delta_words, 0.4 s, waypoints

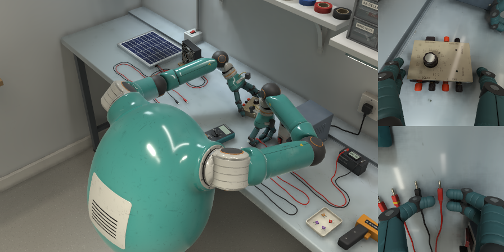R 269 1146 1254, -8 100 -5, 78 9 61, 17, tips 0 -18 129, 12 16 130, -12 16 130. L 254 1120 1469, 57 74 -36, -54 1 -84, 126, tips 0 75 145, 12 -74 147, -12 -74 147. Base. Camera 1147, -1 65 76, 100 1 0

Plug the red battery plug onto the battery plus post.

R down 7 near 1 tipaway 0 open 4t500499501i500502501m500502501 L down 4 B500500500
